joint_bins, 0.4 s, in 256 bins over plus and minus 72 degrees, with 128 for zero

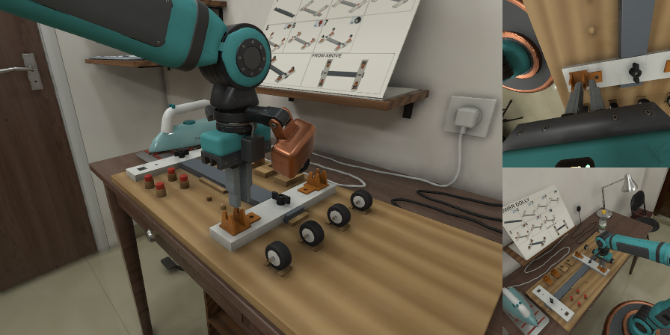R joints -15 -17 128 0 69 80, 447 101 847, 0 0 -100, 91 43 0, 13. Camera 315 -322 1084, 32 87 -38, 94 -35 -2

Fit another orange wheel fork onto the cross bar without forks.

120 135 122 132 128 81 31
